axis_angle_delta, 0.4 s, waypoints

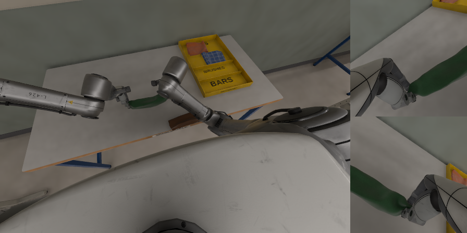R 498 -99 932, -20 8 -98, 98 -4 -20, 0, tips 17 39 134, 19 54 135, 7 48 68, -12 46 60. L 504 115 931, -21 -6 -98, -98 3 21, 0, tips 16 -37 135, 19 -53 135, 7 -49 68, -11 -47 60. Base. Camera 114 -20 1462, 41 -14 -90, -31 -95 0

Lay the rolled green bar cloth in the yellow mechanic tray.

right position: 0.0 0.0 0.0; rotation: -0.52 0.64 0.56 0.1; gripper: 0.0; thumb: 0.6 4.3 -2.4; index: 0.9 -4.2 -2.9; middle: 0.0 0.0 0.0; ring: 0.0 0.0 0.0
left position: 0.0 0.1 0.0; rotation: -0.85 0.52 -0.08 0.1; thumb: 0.6 -4.4 -2.3; index: 0.9 4.1 -2.8; middle: 0.0 0.0 0.0; ring: 0.0 0.0 0.0
base: 0.1 -0.9 0.0
